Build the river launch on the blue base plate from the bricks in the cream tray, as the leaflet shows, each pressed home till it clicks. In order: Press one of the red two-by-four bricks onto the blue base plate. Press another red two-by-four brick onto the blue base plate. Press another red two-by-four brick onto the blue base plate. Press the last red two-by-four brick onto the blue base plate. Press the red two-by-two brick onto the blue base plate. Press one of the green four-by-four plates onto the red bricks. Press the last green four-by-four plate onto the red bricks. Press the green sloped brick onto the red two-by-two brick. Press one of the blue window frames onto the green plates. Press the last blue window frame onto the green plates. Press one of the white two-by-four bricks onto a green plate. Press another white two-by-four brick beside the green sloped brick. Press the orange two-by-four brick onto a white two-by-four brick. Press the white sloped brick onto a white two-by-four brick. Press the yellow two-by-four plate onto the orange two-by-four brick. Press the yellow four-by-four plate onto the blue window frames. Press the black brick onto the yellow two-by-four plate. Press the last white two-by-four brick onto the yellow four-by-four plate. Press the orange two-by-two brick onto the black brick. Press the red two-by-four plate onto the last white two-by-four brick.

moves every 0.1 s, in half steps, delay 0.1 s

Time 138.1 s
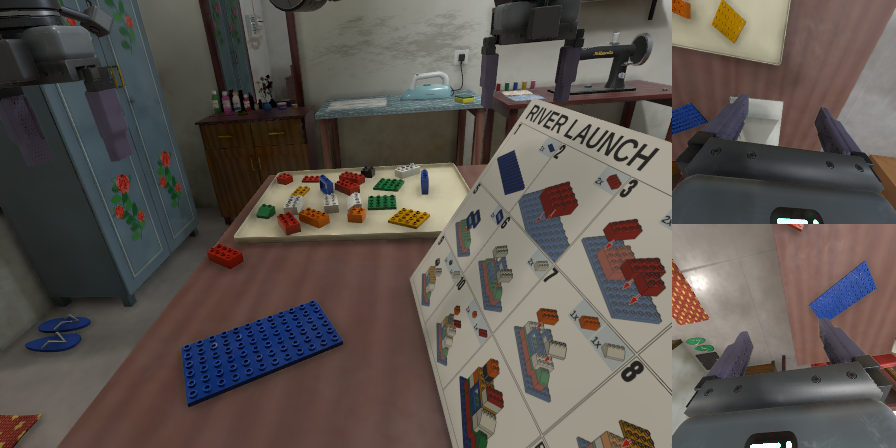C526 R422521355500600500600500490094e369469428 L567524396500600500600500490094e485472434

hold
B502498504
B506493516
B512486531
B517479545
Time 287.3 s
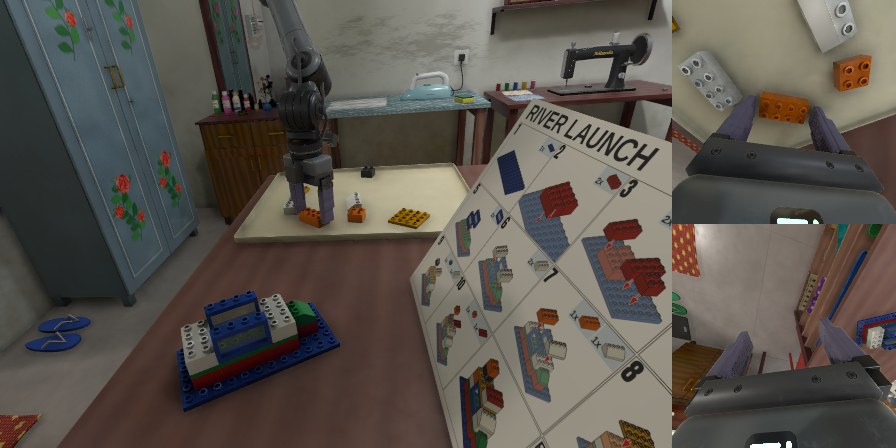C526 R378534347500600500593500536094e320481415 L479580429500600500572500430075e466463492

L500504500
L500500500
L500500500500500500476
hold
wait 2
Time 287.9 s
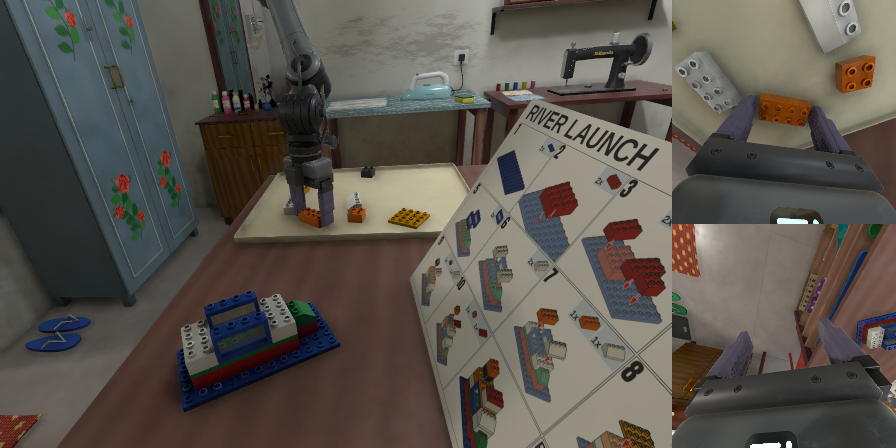C526 R378534347500600500593500536094e320481416 L479581429500600500572500430075e466464491

hold
hold
hold
hold
L500490500
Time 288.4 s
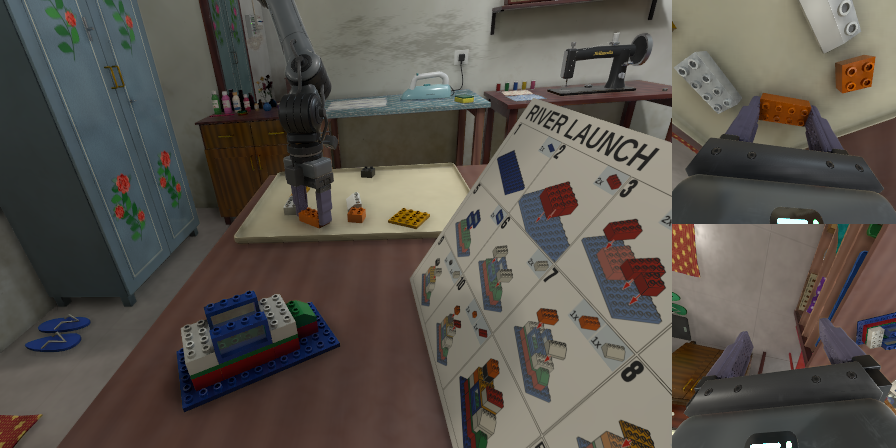C526 R378534347500600500593500536094e320481416 L479581429500600500572500430062e466464491

L500478498
L497472490500502500500
L491470473500504500500
L485470446500506500500
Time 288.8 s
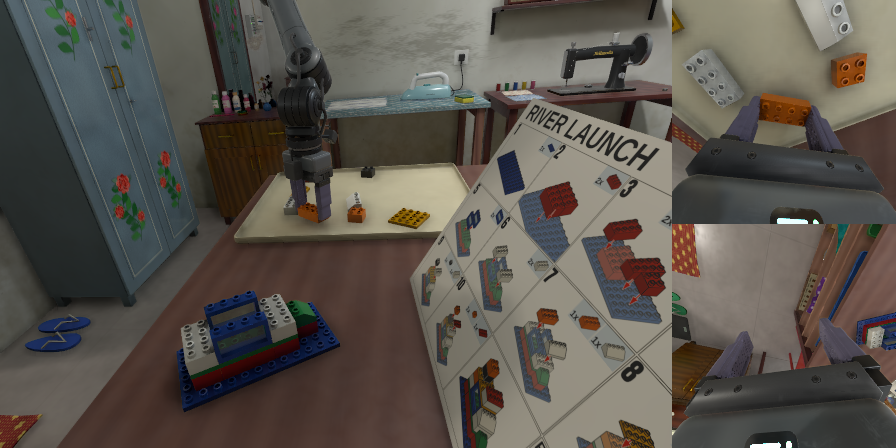C526 R378534347500600500593500536094e320481416 L479577428500600500571500430062e466463493

L477472425500508500500e488532466
L473476410500508500500
L472478404500508500500
L472478402500510500500
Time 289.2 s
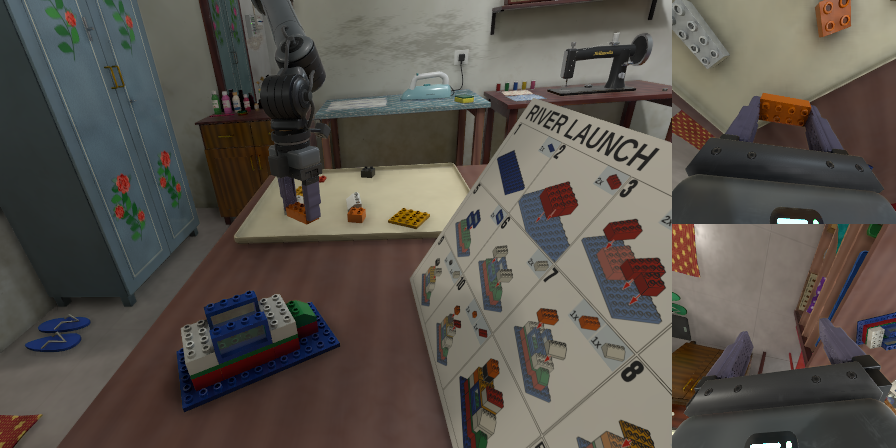C526 R378534347500600500593500536094e320482416 L475571413500600500568500426062e464468486

L472478402500512500500
L470480401500510500500
L472480402500510500500
L472480402500510500500
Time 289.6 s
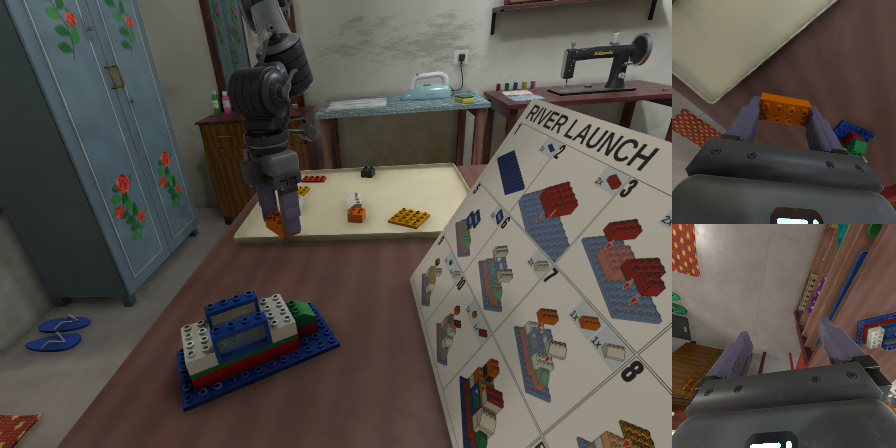C526 R378534347500600500593500536094e320482415 L468566391500600500562500421062e462477471

L472480402500510500500
L470480401500510500500
L470478401500510500500
L472478402500510500500
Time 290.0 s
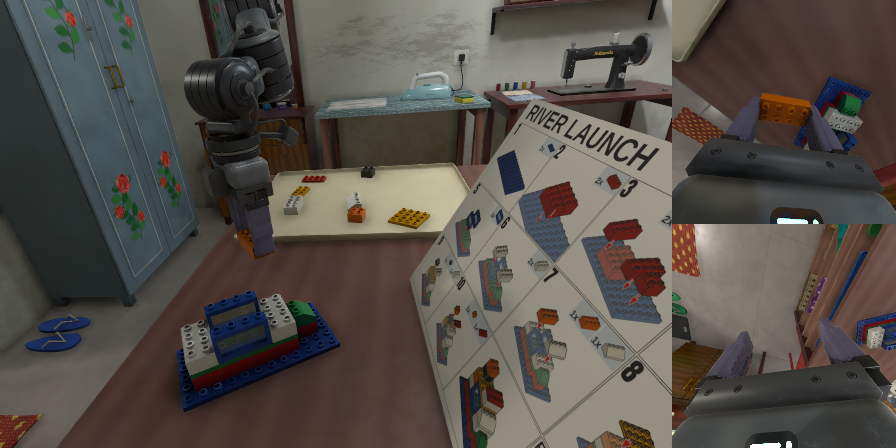C526 R378534347500600500593500536094e320482415 L462562369500600500555500417062e458484453

L474480402500510500500
L472484402500510500500
L472488404500510500500
L476502416500508500500
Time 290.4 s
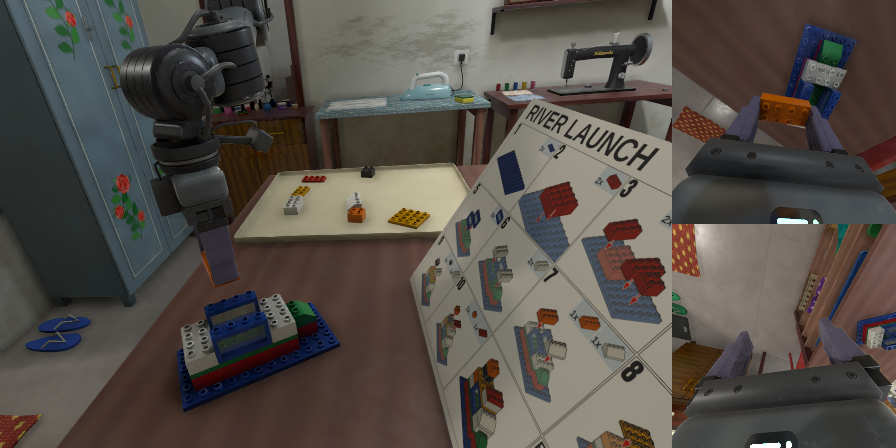C526 R378534347500600500593500536094e320482415 L456557347500600500549500413062e457485432

L482514433500506500500
L489520460498504500500
L494520483
L498518498
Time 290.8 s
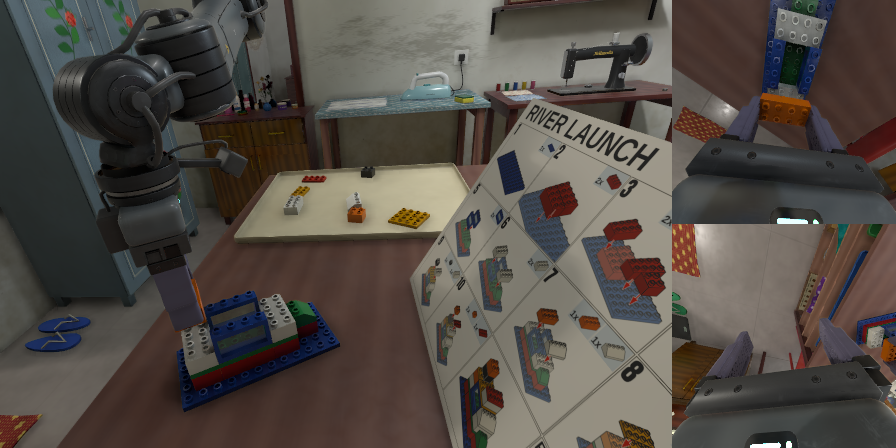C526 R378534346500600500593500536094e320482415 L451559332500600500544500410062e459482416

L500510500
L500504500
hold
L500502502
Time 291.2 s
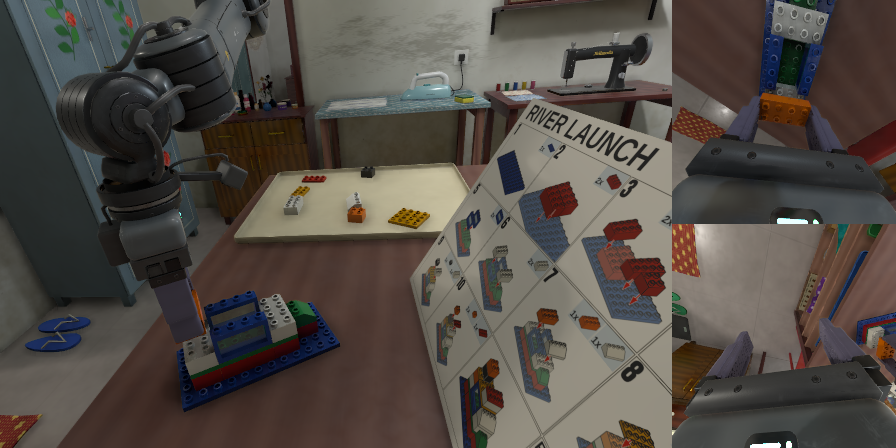C526 R378534347500600500593500536094e320482416 L451562332500600500544500410062e460482416

hold
hold
hold
L500506498
L500512498
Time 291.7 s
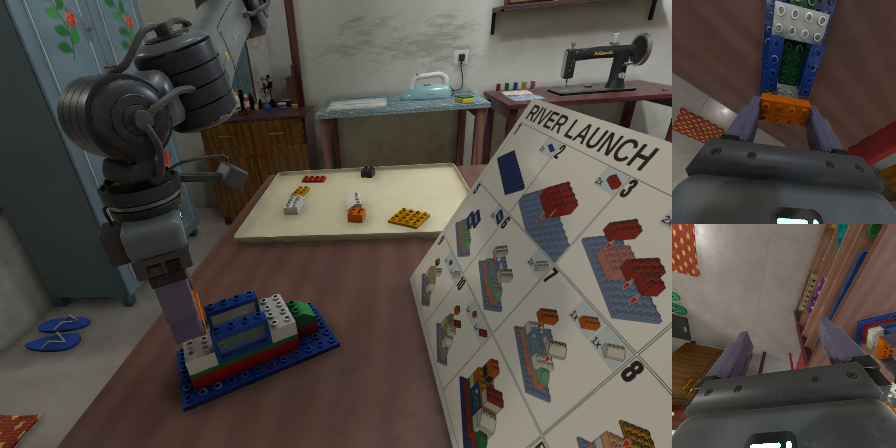C526 R378534347500600500593500536094e320482416 L451562332500600500544500410062e460482416

L502516500
L502518502
L502518502
L502514500
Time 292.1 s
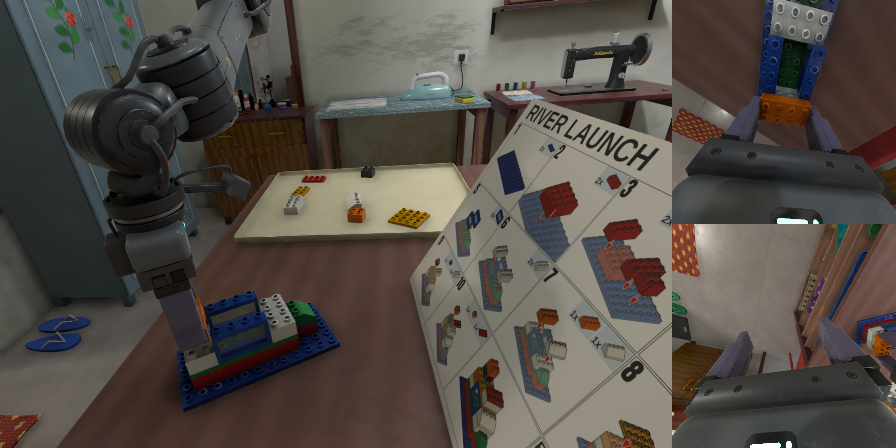C526 R378534347500600500593500536094e320482416 L451566332500600500544500410062e461481415

L502512500
L500510500
L498510502
L498516504
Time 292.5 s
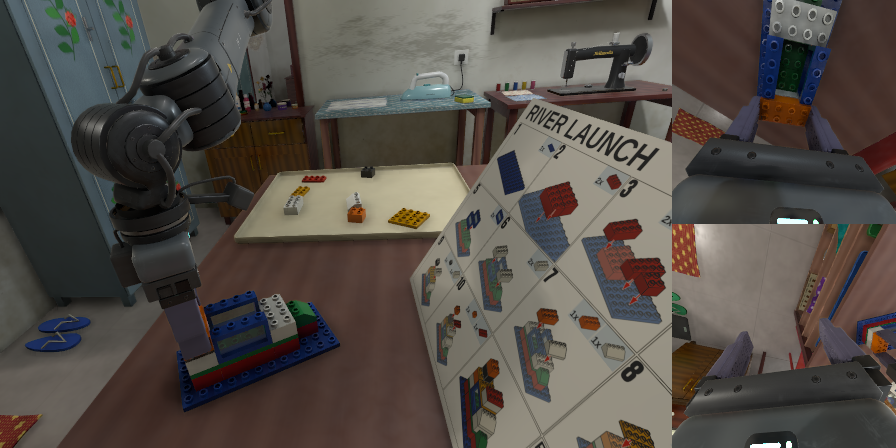C526 R378534347500600500593500536094e320482416 L452568332500600500544500410062e462481414

L495522505
L495526507
hold
hold
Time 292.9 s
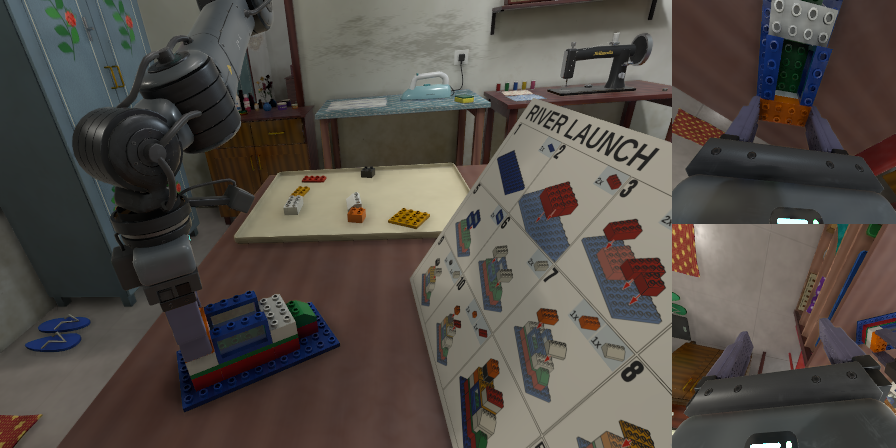C526 R378534347500600500593500536094e320481416 L452569332500600500544500410062e462481413

hold
L498512504
L500504500500500500510
L500502500500500500509
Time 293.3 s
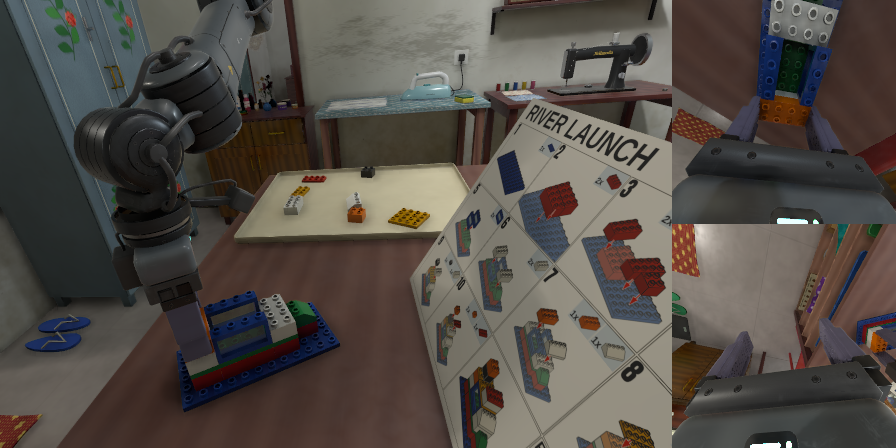C526 R378534347500600500593500536094e320482416 L452569332500600500544500410062e462481414

hold
L500500500
hold
hold
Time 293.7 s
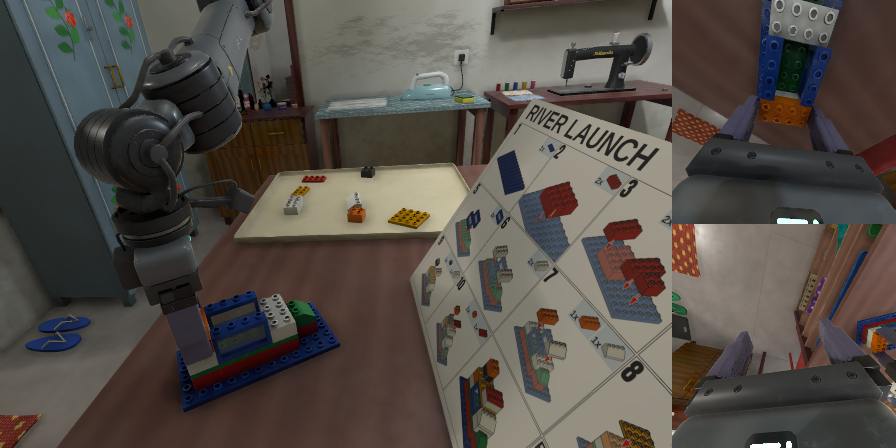C526 R378534347500600500593500536094e320482416 L451569332500600500544500410071e462481413

hold
L500490500
L500476500
L503462508502494500500
L506456519502488500500
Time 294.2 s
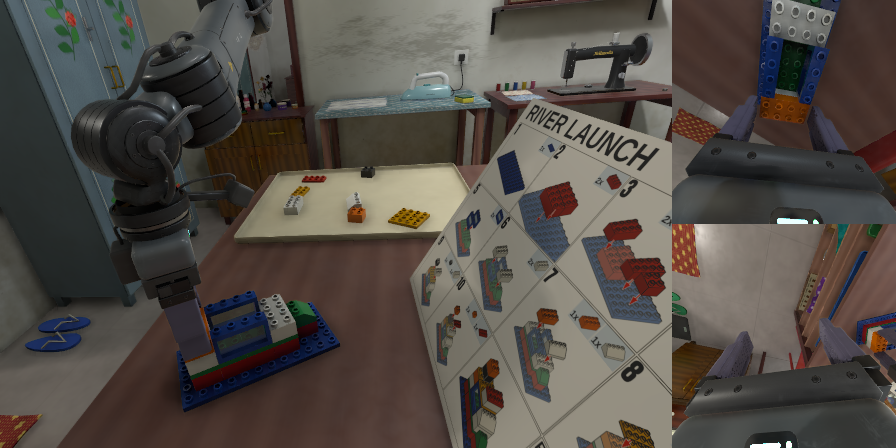C526 R378534347500600500593500536094e320482416 L452566332500600500544500410071e461481414

L512464532500480500500
L519474543500470500500
L522484549500466500500
L522494551500464500500
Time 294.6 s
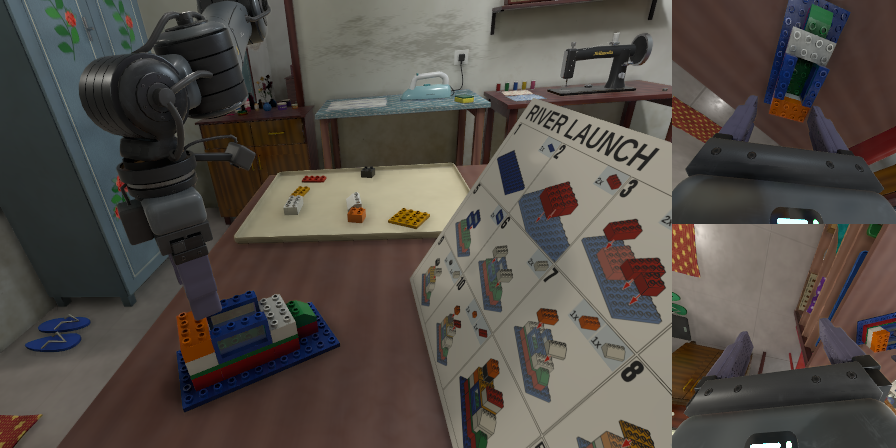C526 R378534347500600500593500536094e320482416 L454558339500600500557500418071e457484424

L523500553500462500500
L523504553500464500500
L523506553500464500500
L523508553500464500500
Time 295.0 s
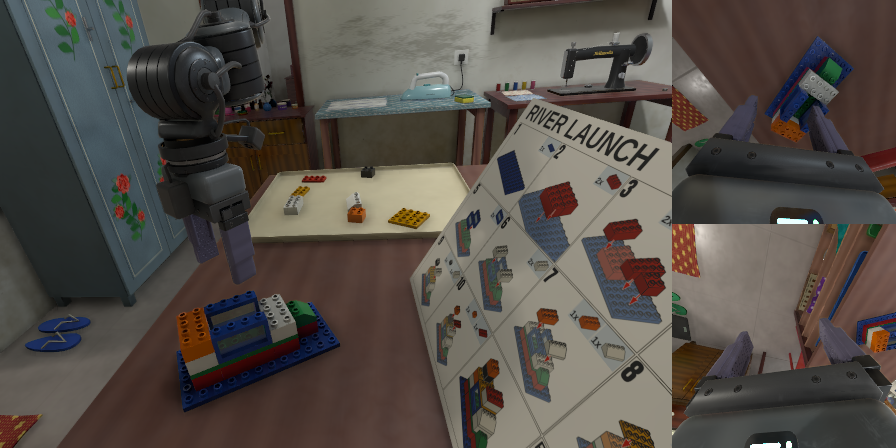C526 R378534347500600500593500536094e320482416 L459558350500600500578500437071e454485437

L523508553500464500500
L523508553502462500500
L521508553502462500500
L521508553500464498500
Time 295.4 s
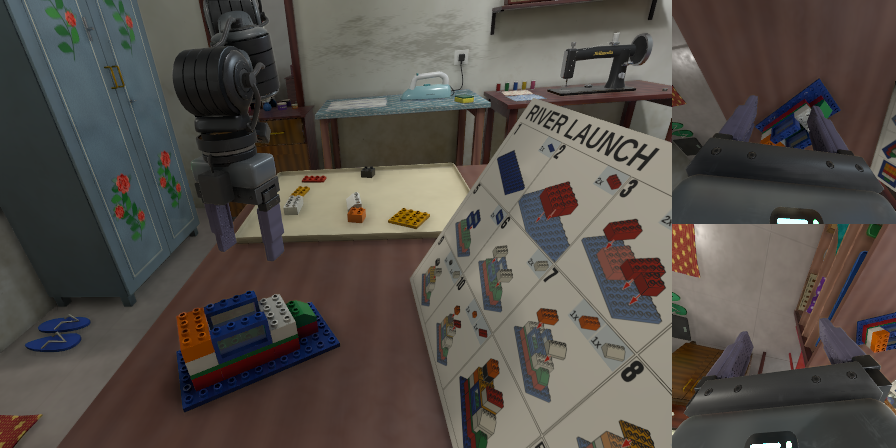C526 R378534347500600500593500536094e320482416 L465560364499600500594501465071e450485450

L523508553500464498500
L524508551500464500500
L522508551500464500500
L523508553500464500500
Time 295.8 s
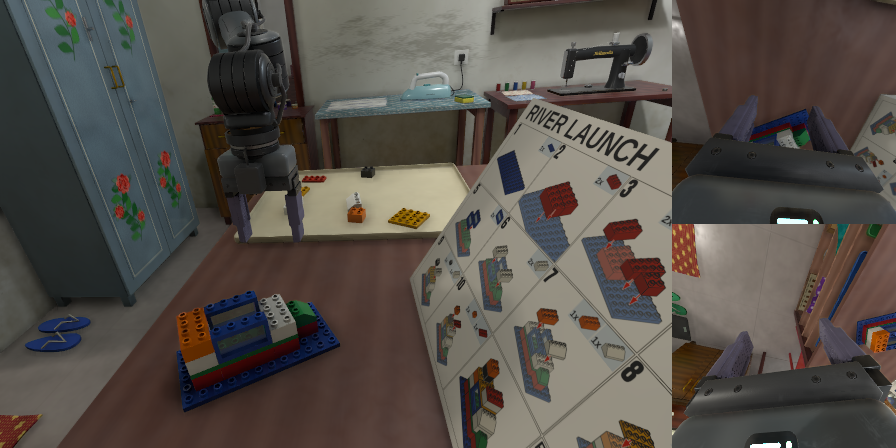C526 R378534347500600500593500536094e320482416 L470561374500600500599500489071e448483457

L523508553500464500500
L521508553500464500500
L523508553500462500500
L523508553500462500500
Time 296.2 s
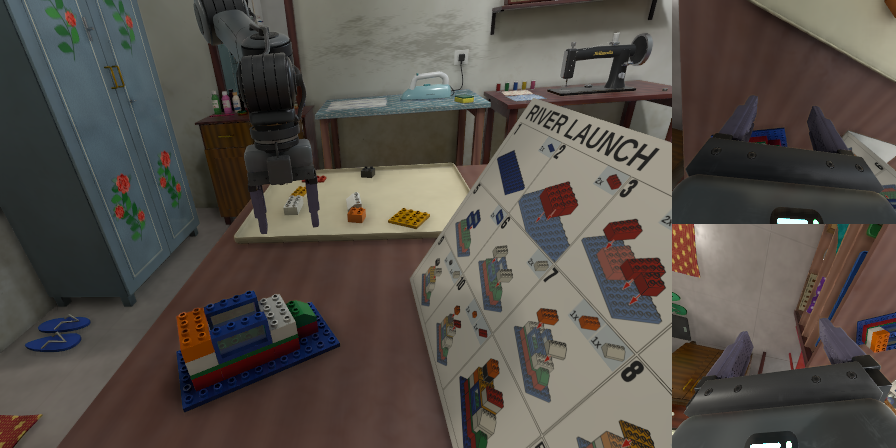C526 R378534347500600500593500536094e320482416 L475563386499600500599501517071e441481465

L523508553500464498500
L522508551500464498500
L524506551500464500500
L523506553500464500500
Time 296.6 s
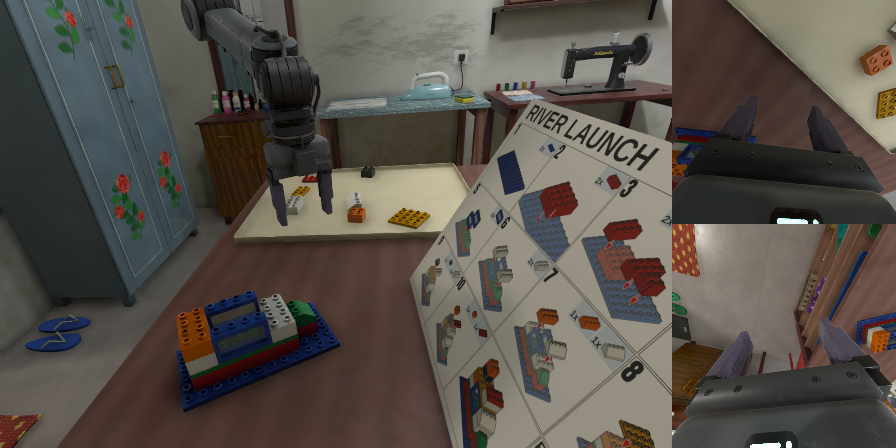C526 R378534347500600500593500536094e320482416 L480565398500600500590500544071e434478468

L523508553500464500500
L523508553502462500500
L522508551502462500500
L524508551500464498500e486496498
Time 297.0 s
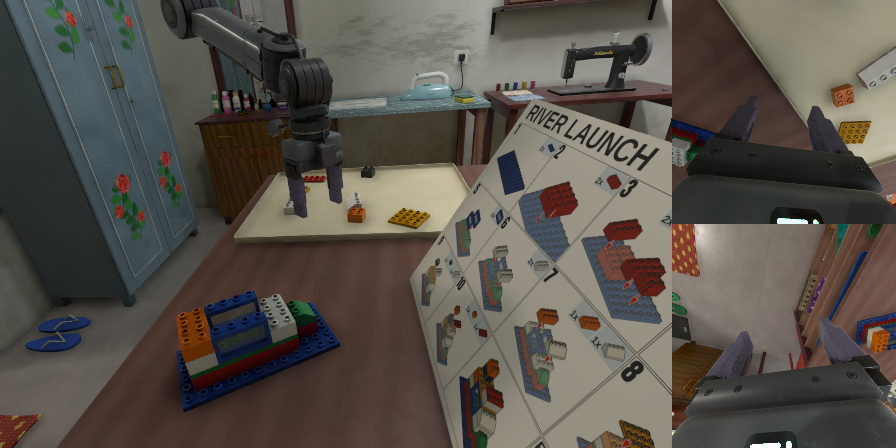C526 R378534347500600500593500536094e320482416 L485566409499600500573501568071e425477467

L523508553500464498500e497496506
L525506556500464500500e501498506
L523508553500464500500e503500504
L521508553500464500500e505500505
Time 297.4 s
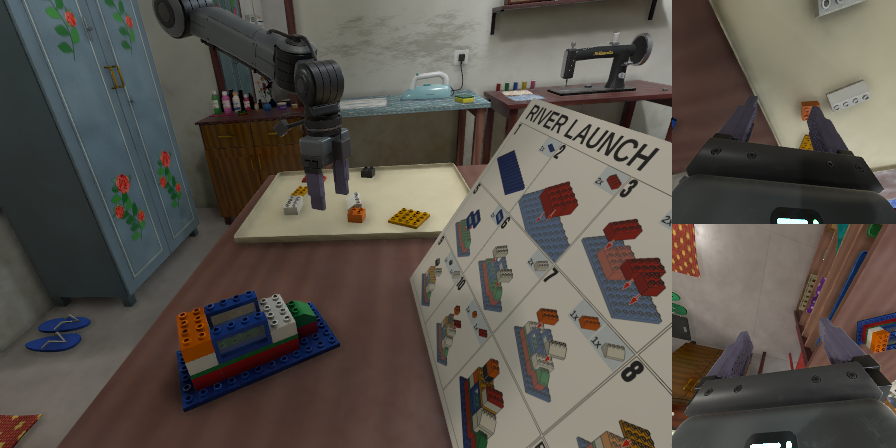C526 R378534347500600500593500536094e320482416 L491568421500600500552500586071e423476467

L523508553500462500500e506500501
L524508551500462500500e508502499
L524510551500464500500e508504499
L524512551500464500500e507504493
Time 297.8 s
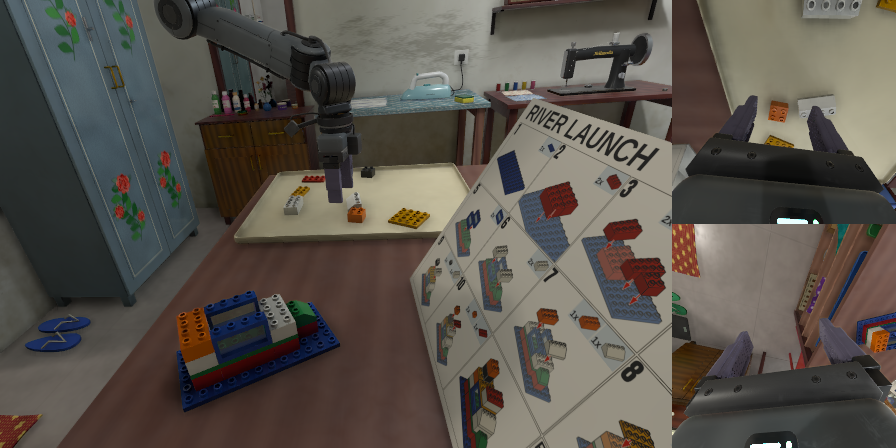C526 R378534347500600500593500536094e320481416 L496570433500600500525500597071e424476467

L520512547500468500500e504506488
L515512538500474500500e504506488
L511512526500482500500
L508510515502490500500
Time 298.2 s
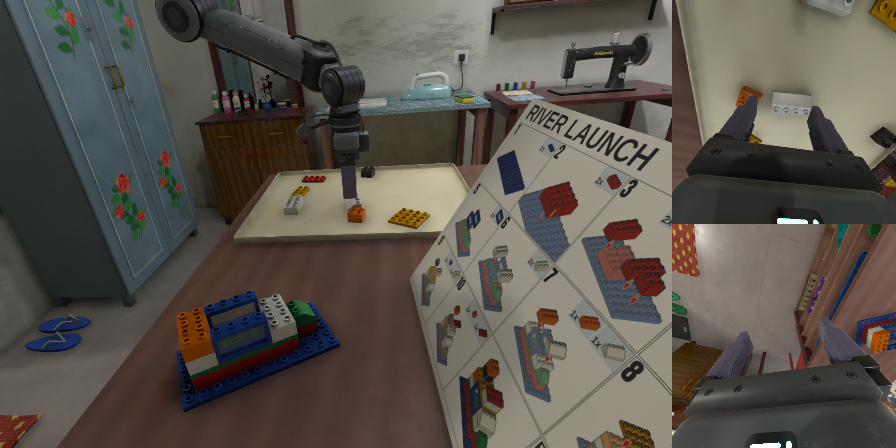C526 R378534347500600500593500536094e320482416 L500572443500600499501501600071e425478465

L505508507502496500500
L502506502
hold
hold
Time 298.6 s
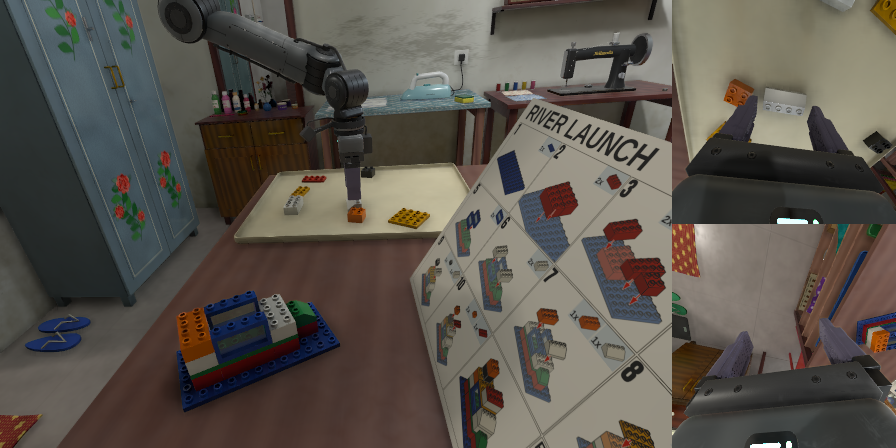C526 R378534347500600500593500536094e320482416 L501574445500600500496500600071e427478464

hold
L500512502
L500522502
L500526502
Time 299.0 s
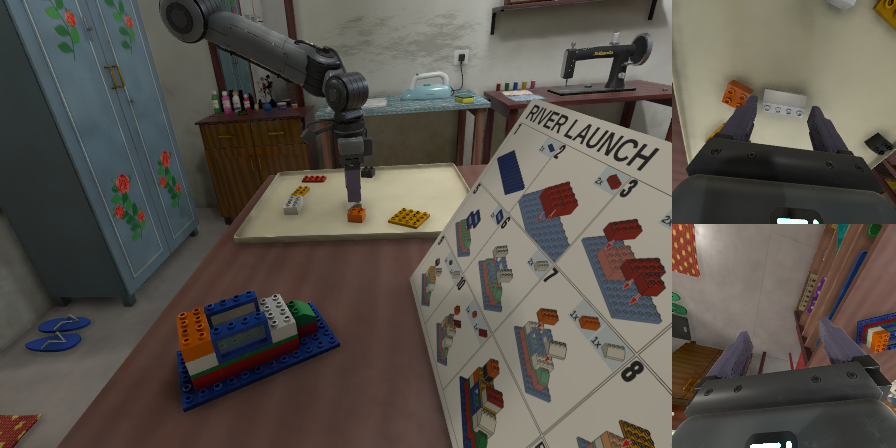C526 R378534347500600500593500536094e320482416 L501576445500600500496500600071e427478465

L500524500
L500518500
L500508500
L500502500
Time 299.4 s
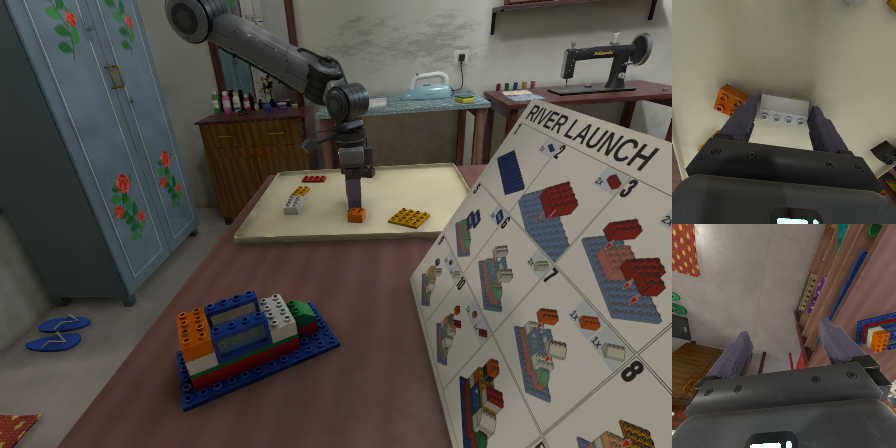C526 R378534347500600500593500536094e320482416 L501581446500600500496500600071e429478466

hold
L500500500500500500480
hold
hold
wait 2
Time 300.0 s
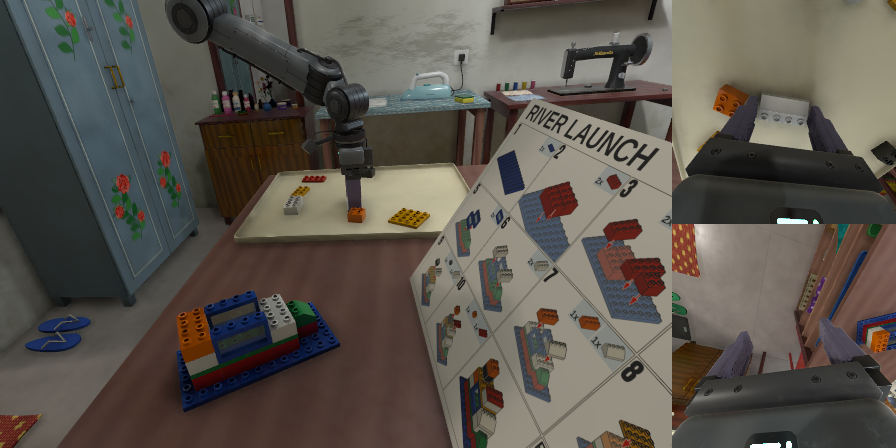C526 R378534347500600500593500536094e320482416 L501581446500600500496500600063e430478466

hold
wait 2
L500490500
L500478500
L497466494500506500500
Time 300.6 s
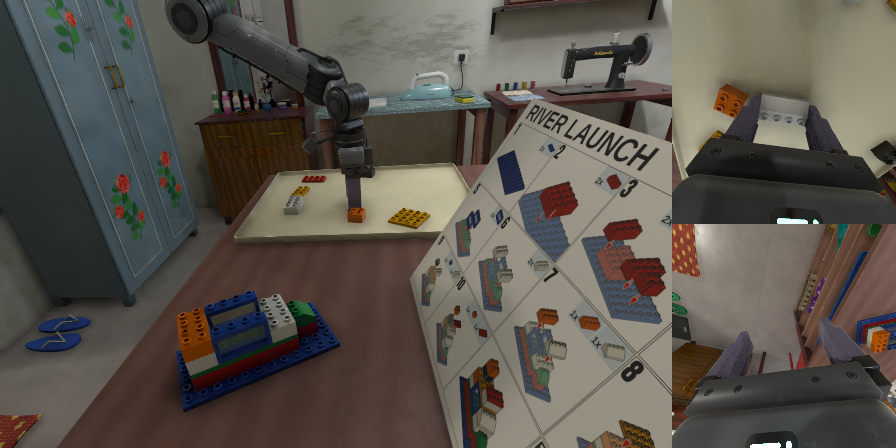C526 R378534347500600500593500536094e320482416 L501580445500600500496500600062e429478466

L494460483500514500500
L492464471500522500500
L489470460500530500500
L488478454500534500500
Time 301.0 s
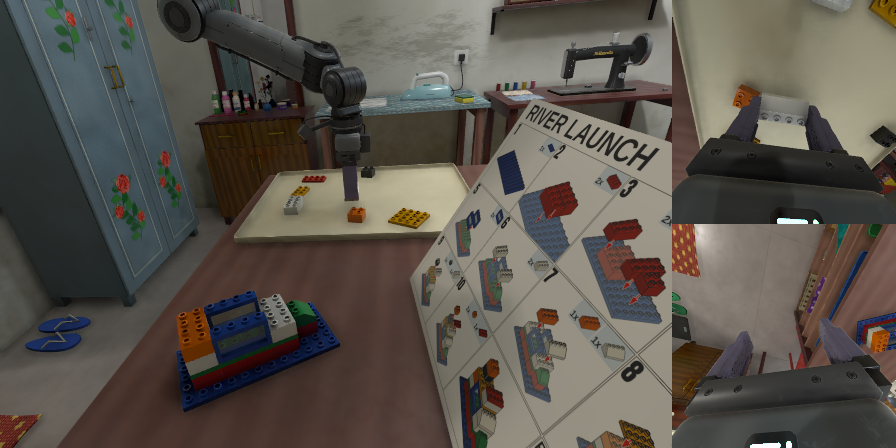C526 R378534347500600500593500536094e320482416 L500572442500600500506500600062e426477466

L488484452500536500500
L488488452500536500500
L488490452500536502500
L488492450498536502500
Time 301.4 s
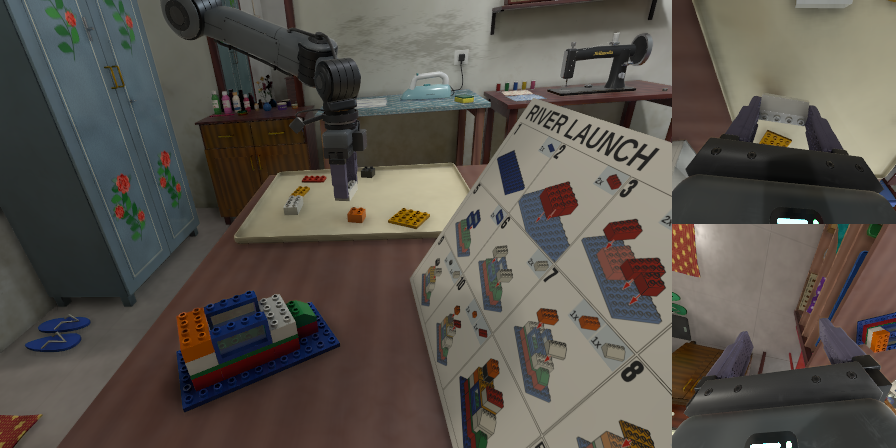C526 R378534347500600500593500536094e320482416 L497568432500600500533500595062e427477469

L486494450498536500500
L486496452500536500500
L488496454500538500500
L488494452500538500500
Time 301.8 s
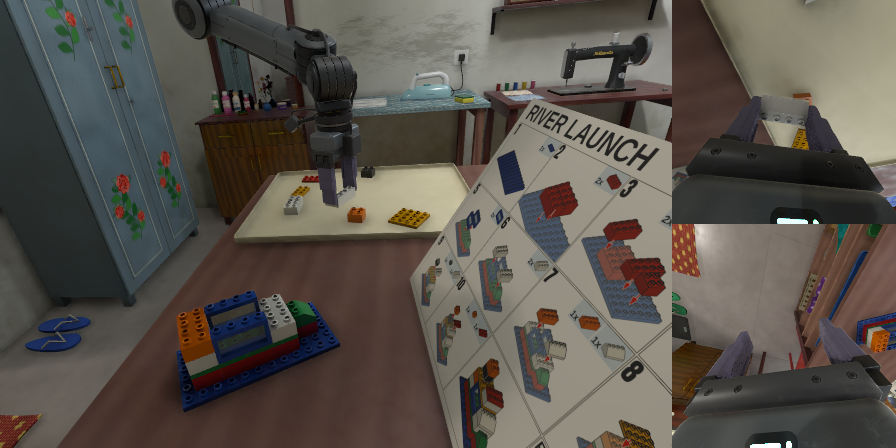C526 R378534347500600500593500536094e320482416 L494566421500600500558500582062e432477471

L486494452500536500500
L486496452500536502500
L488496452500536502500
L488494450498536500500
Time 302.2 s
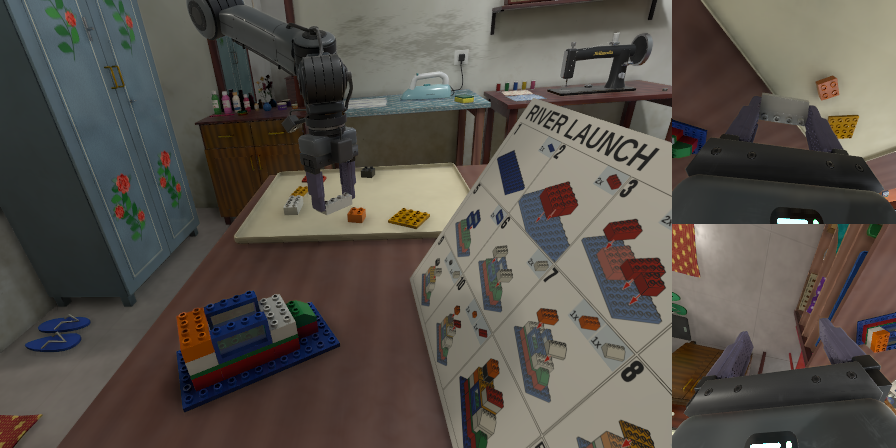C526 R378534347500600500593500536094e320482416 L492565410500600500578500562062e439478471

L486496452500536500500
L486496452500536500500
L488494452500536500500
L488494452500536500500
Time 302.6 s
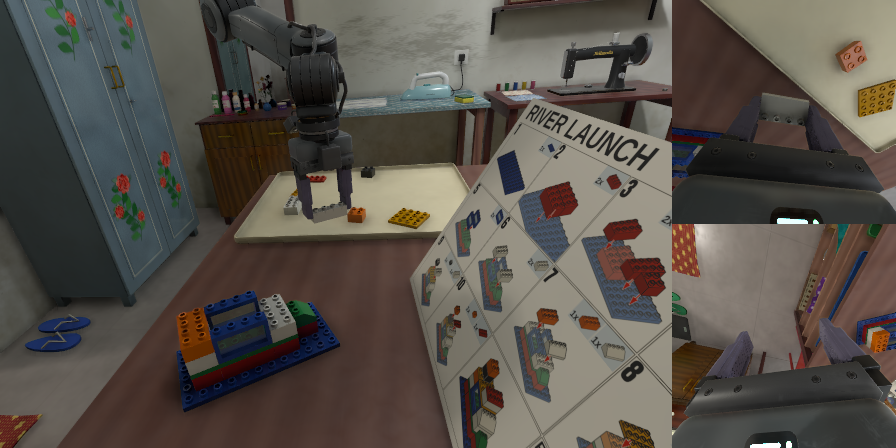C526 R378534347500600500593500536094e320482416 L489564399500600500593500538062e446479469

L488496452500538502500
L486496452500538502500
L486494452500536500500
L488494452500536500500
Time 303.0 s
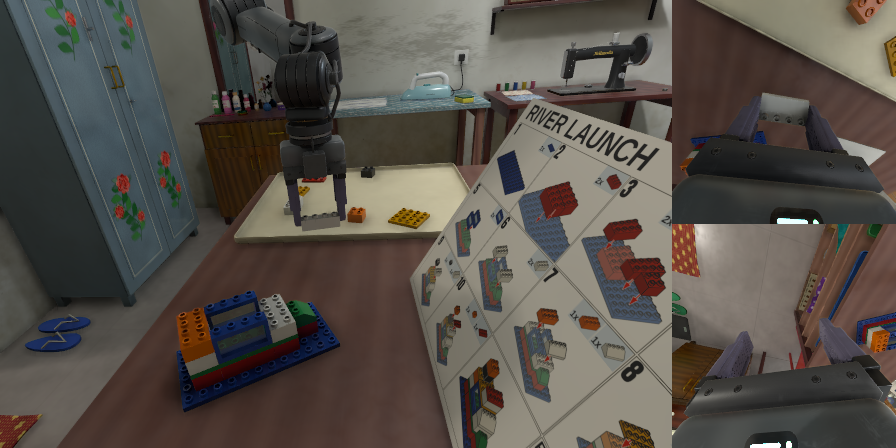C526 R378534347500600500593500536094e320482416 L486563389500600500599500510062e452481463

L488496452500536500500
L488494450498536500500
L486494452500536500500
L486496452500536500500
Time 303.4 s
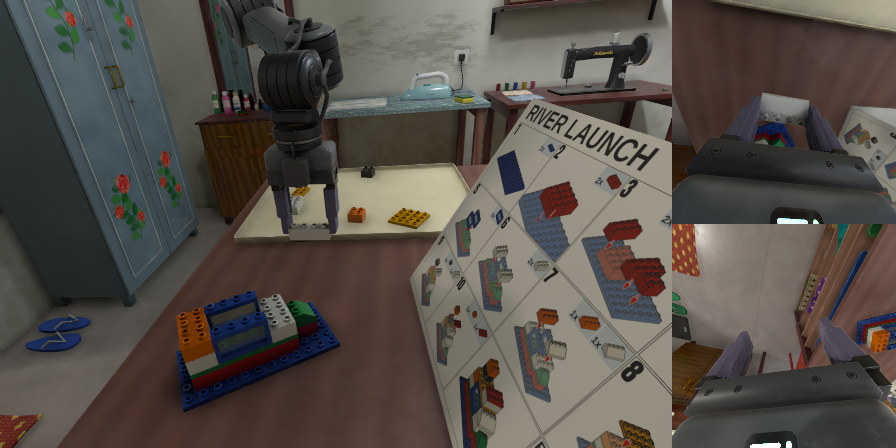C526 R378534347500600500593500536094e320482416 L483562378500600500598500482062e458483456

L488496452500536502500
L488494452500536502500
L486494452500536500500
L486496452500536500500
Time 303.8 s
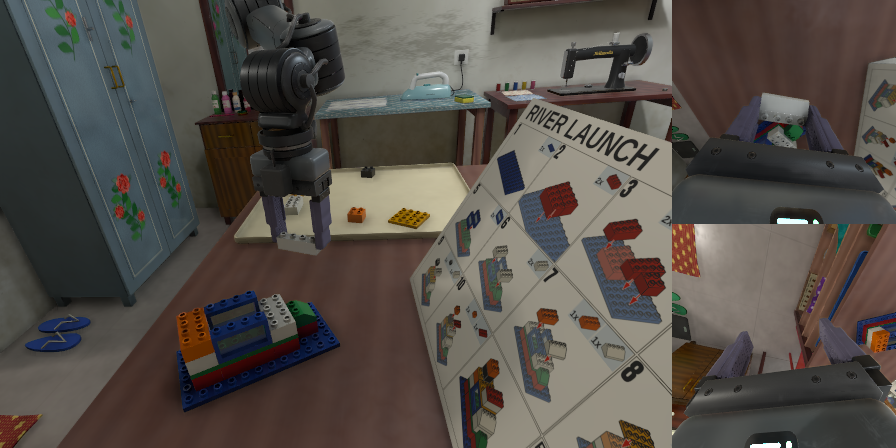C526 R378534347500600500593500536094e320482416 L480561367499600500590501456062e463484446

L488496452500538500500
L488496452500538500500
L488496452500536500500
L488496452500536500500
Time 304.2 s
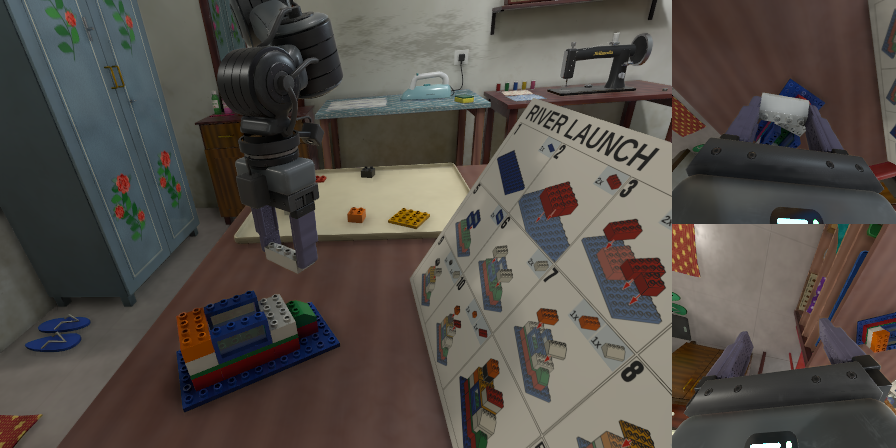C526 R378534347500600500593500536094e320482415 L477560357500600500573500432062e468483436

L488498452500534500500
L489500458500532502500
L490502464498526502500
L493506475498518500500
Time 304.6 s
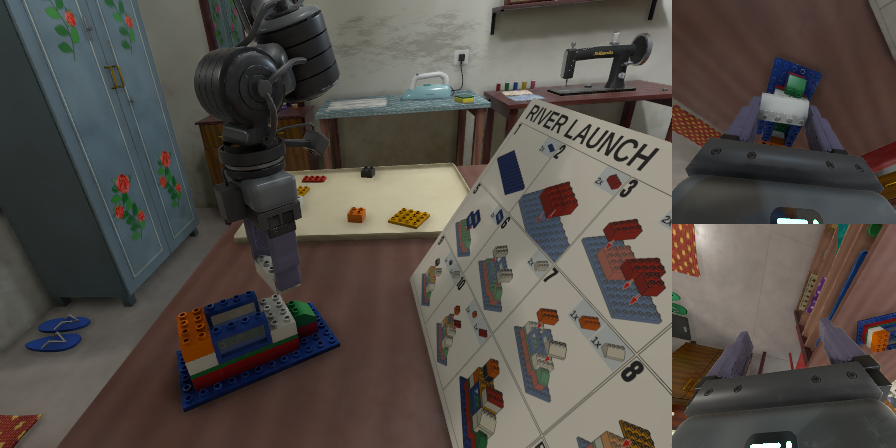C526 R378534347500600500593500536094e320482415 L474560347500600501553501415062e472481425

L496508487500512500500
L499508494
L500506498
L500506500
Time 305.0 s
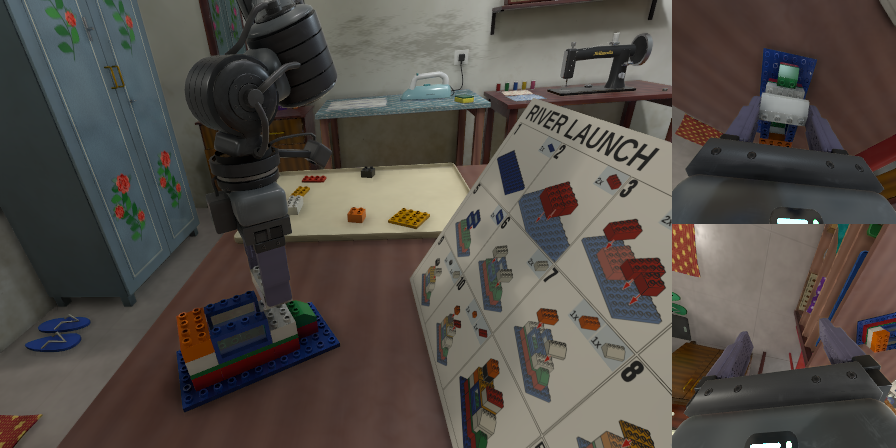C526 R378534347500600500593500536094e320482416 L473561343500600500544500410062e474480422

hold
hold
L500500500
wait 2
L500504500
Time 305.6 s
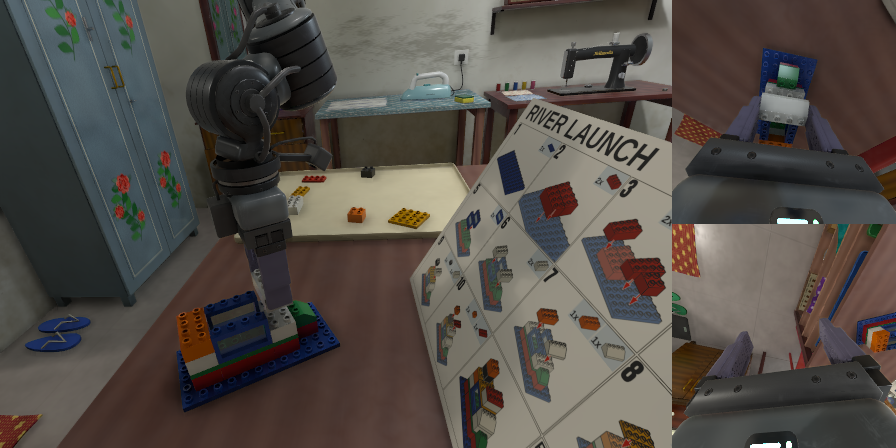C526 R378534347500600500593500536094e320482416 L473562343500600500544500410062e474480422

L500510500
L500516500
L498520500
L498518498
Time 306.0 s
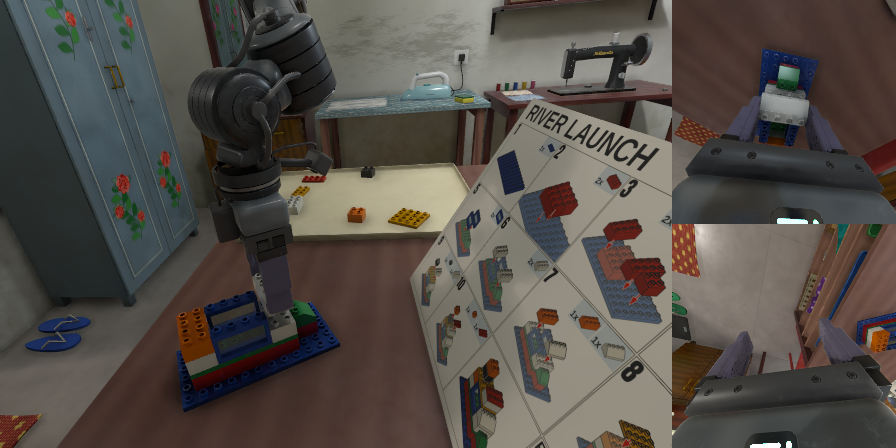C526 R378534347500600500593500536094e320482416 L473564343500600500544500410062e475480421

L498514498
L498512500
L498510502
L498512504
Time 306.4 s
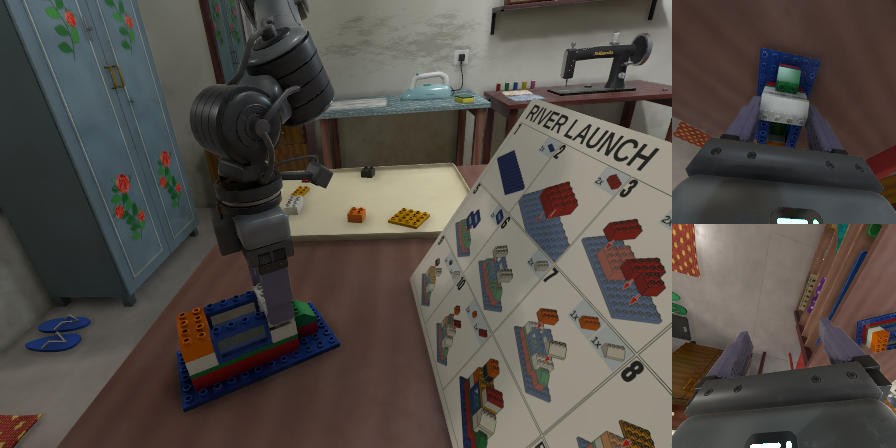C526 R378534347500600500593500536094e320482416 L473568343500600500544500410062e475479420

L495518505500500500500
L495524507
L493530507
hold
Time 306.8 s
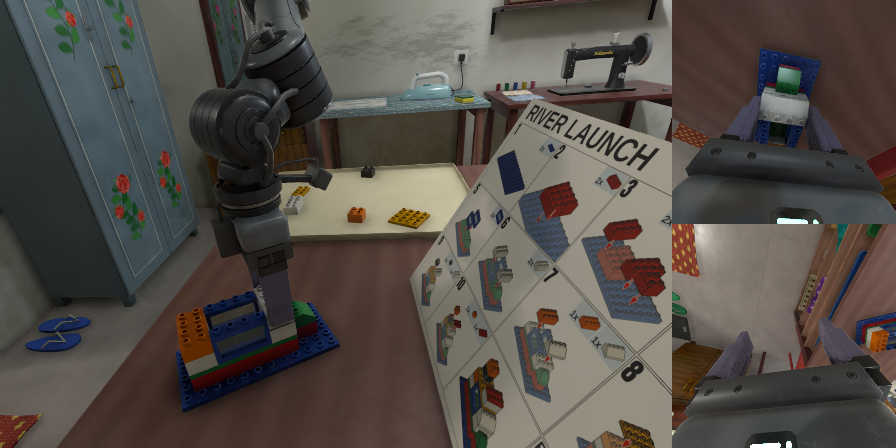C526 R378534347500600500593500536094e320481415 L473569343500600500544500410062e476479420

hold
hold
L498512504
L500504502500500500510
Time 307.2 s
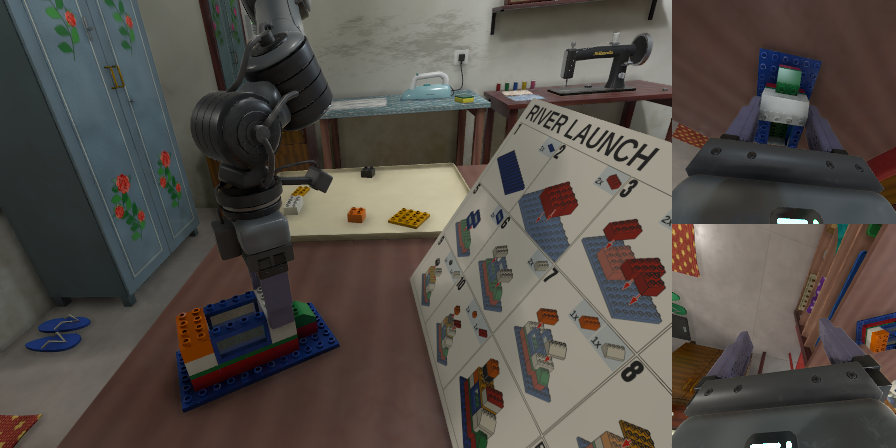C526 R378534347500600500593500536094e320481415 L473569343500600500544500410062e476479420

L500500500500500500509
hold
hold
hold
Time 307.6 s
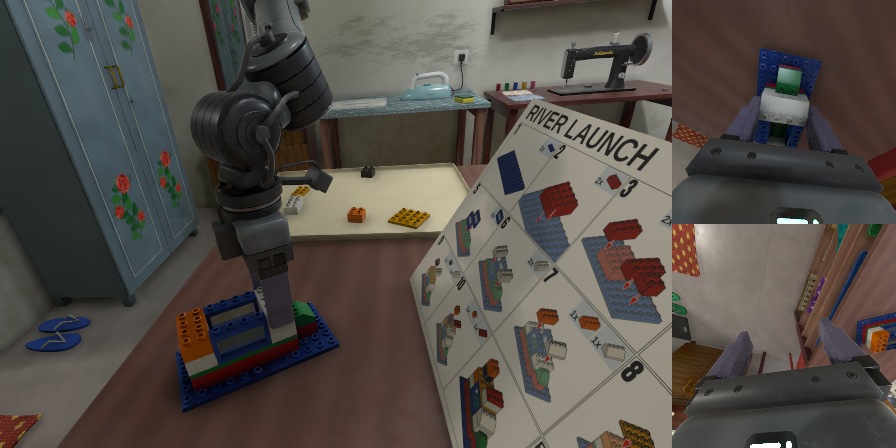C526 R378534347500600500593500536094e320482416 L473569343500600500544500410063e476479420

hold
hold
L500490500
L500476502
L499456508502502500500
